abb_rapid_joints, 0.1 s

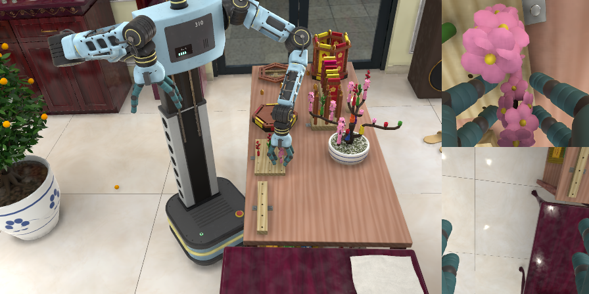R joints 130 56 -107 95 113 -105 -23, 455 -287 569, 0 0 -100, 47 88 0, 112, tips 19 -66 131, 19 66 131, -19 66 131, -19 -66 131. L joints 57 44 -109 89 57 -40 -74, 408 198 46, 12 -13 -98, 72 69 0, 27, tips 18 20 131, 19 -23 131, -19 -23 131, -19 22 131. Torso joints 866. Base. Camera 1416 -566 1197, -69 34 -64, 51 86 -9
T_ROB_R: MoveAbsJ [130.2,56.3,-106.8,95.2,113.4,-105.0,-22.9], vmax, fine, tool0;
T_ROB_R: g_MoveTo 111.7;
T_ROB_R: Set_thumb [18.6,-65.9,131.1];
T_ROB_R: Set_index [18.6,65.7,131.2];
T_ROB_R: Set_middle [-18.6,65.7,131.2];
T_ROB_R: Set_ring [-18.6,-65.7,131.2];
T_ROB_L: MoveAbsJ [56.5,44.3,-108.6,88.7,56.9,-40.3,-74.2], vmax, fine, tool0;
T_ROB_L: g_MoveTo 26.8;
T_ROB_L: Set_thumb [18.4,20.2,131.5];
T_ROB_L: Set_index [18.6,-22.8,131.0];
T_ROB_L: Set_middle [-18.6,-22.6,131.1];
T_ROB_L: Set_ring [-18.6,21.9,131.3];
Set_torso [866.4];
Set_base [0.0,0.0,0.0];

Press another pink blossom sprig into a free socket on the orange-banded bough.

T_ROB_L: MoveAbsJ [55.9,43.8,-108.7,87.7,56.5,-39.6,-74.1], vmax, fine, tool0;
T_ROB_L: g_MoveTo 17.3;
T_ROB_L: Set_thumb [18.4,14.2,131.5];
T_ROB_L: Set_index [18.6,-17.8,131.0];
T_ROB_L: Set_middle [-18.6,-17.6,131.2];
T_ROB_L: Set_ring [-18.6,15.9,131.3];
